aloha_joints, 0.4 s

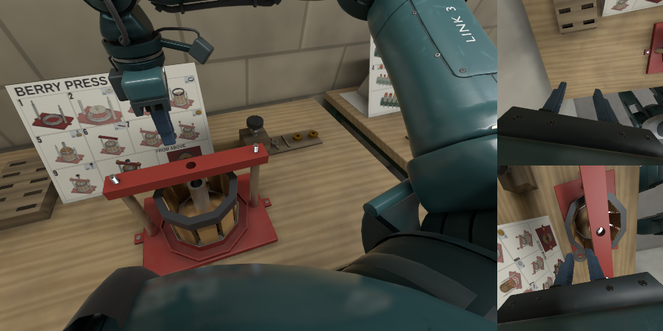R joints 118 22 -101 96 -65 88 -9, 428 -50 252, 0 -1 -100, -98 17 0, 25. L joints 109 63 -87 87 98 -110 -8, 460 397 286, 0 0 -100, -54 -84 0, 51. Torso joints 358. Base. Head -28 47. Camera 99 -38 485, 60 -32 -74, -47 -88 0
[1.907, 1.108, -1.519, 1.512, 1.709, -1.926, -0.136, 0.46, 2.052, 0.384, -1.765, 1.679, -1.133, 1.529, -0.155, 0.22, 0.358, 0.000, 0.000, 0.000, -0.494, 0.826]

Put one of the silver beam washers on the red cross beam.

[1.907, 1.107, -1.519, 1.513, 1.710, -1.926, -0.135, 0.46, 2.056, 0.143, -1.705, 1.553, -1.094, 1.524, -0.030, 0.12, 0.358, 0.000, 0.000, 0.000, -0.494, 0.826]
